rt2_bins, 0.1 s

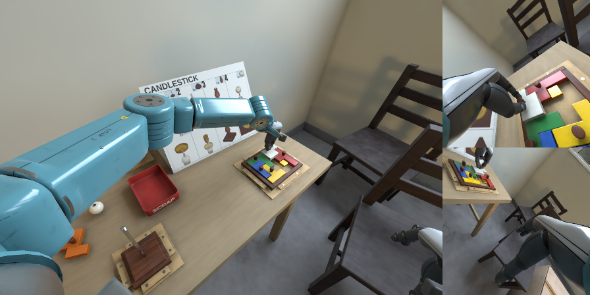R 440 -201 121, 0 0 -100, 100 5 0, 96, tips 15 -12 123, 21 106 124, 4 106 125. L 721 143 52, 4 -1 -100, -99 14 -4, 3, tips 16 -33 124, 17 -57 126, 7 -45 63. Base. Head 30 42. Camera 180 41 515, 64 37 -67, 50 -87 0

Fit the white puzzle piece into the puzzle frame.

0 128 128 128 128 128 128 0 128 128 128 128 128 128 128 128 128 128 127 126 128 128 128 255 128 128 128 128 128 128 128 128 128 128 128 128 128 128
